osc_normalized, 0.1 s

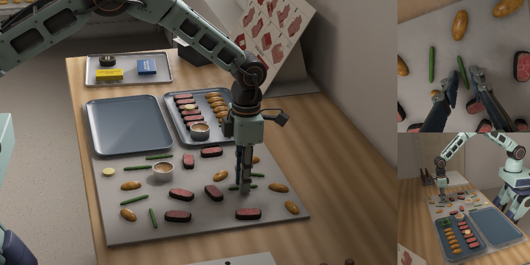R 622 84 36, 0 0 -100, 10 -99 0, 24. Base. Camera 410 -1186 894, 7 87 -50, 100 -8 0

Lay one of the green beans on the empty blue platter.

[0.001, -0.001, -0.011, 0.000, 0.000, 0.000, 0.65, 0.000, 0.000, 0.000]
